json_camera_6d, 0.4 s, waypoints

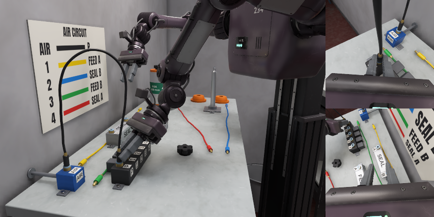R -139 -116 983, -22 91 -36, -88 -2 48, 27. L -105 119 658, -63 72 -30, -60 -19 78, 12. Base. Camera 356, -1 -97 -26
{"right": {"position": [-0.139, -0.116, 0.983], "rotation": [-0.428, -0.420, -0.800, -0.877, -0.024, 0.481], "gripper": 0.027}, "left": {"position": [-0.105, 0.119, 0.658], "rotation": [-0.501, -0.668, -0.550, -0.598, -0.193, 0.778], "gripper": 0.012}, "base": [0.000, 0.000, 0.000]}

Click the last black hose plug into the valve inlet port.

{"right": {"position": [-0.142, -0.114, 0.982], "rotation": [-0.430, -0.418, -0.801, -0.876, -0.021, 0.481], "gripper": 0.027}, "left": {"position": [-0.105, 0.128, 0.660], "rotation": [-0.523, -0.643, -0.560, -0.595, -0.194, 0.780], "gripper": 0.000}, "base": [0.000, 0.000, 0.000]}
